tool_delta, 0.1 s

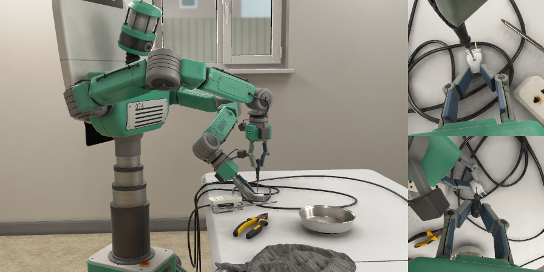R 178 306 1399, 0 100 1, 93 0 37, 16. L 151 410 1409, 68 72 -15, -22 0 -98, 17. Base. Camera 1168, 0 15 99, 100 1 0

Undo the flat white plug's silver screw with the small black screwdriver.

R501498500501499557491 L500500500500500500493 B500500500
